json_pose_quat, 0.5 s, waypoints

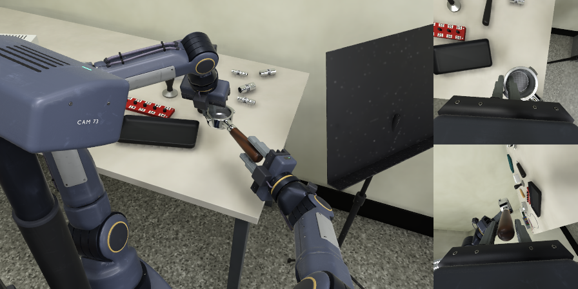R 429 126 184, 9 100 0, -35 3 -94, 40. L 425 294 189, 29 22 -93, 61 -79 0, 9. Base. Camera -17 -347 761, 45 60 -66, 83 -56 4
{"right": {"position": [0.429, 0.126, 0.184], "rotation": [0.700, -0.689, 0.159, 0.095], "gripper": 0.040}, "left": {"position": [0.425, 0.294, 0.189], "rotation": [0.059, -0.930, -0.317, -0.178], "gripper": 0.009}, "base": [0.000, 0.000, 0.000]}

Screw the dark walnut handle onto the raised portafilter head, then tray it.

{"right": {"rotation": [0.705, -0.708, 0.019, -0.048]}, "left": {"position": [0.425, 0.294, 0.190], "rotation": [0.056, -0.930, -0.318, -0.178], "gripper": 0.000}}
